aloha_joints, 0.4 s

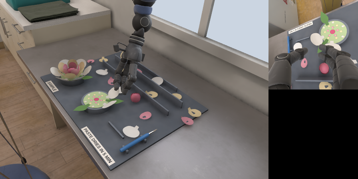R joints 90 55 -135 102 -71 13 82, 456 -496 113, -55 -3 -84, 52 77 -37, 34, tips 0 -29 177, 15 27 179, -15 28 178. Torso joints 919. Base. Camera -133 -900 634, 69 41 -60, 53 -85 3
[1.579, 0.957, -2.356, 1.779, -1.246, 0.232, 1.429, 0.22, 0.000, -0.029, 0.177, 0.015, 0.027, 0.179, -0.015, 0.028, 0.178, 0.919, 0.000, 0.000, 0.000]

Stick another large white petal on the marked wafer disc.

[1.544, 1.107, -2.286, 1.851, -1.232, 0.093, 0.801, 0.26, 0.000, -0.032, 0.177, 0.015, 0.031, 0.179, -0.015, 0.031, 0.178, 0.920, 0.000, 0.000, 0.000]
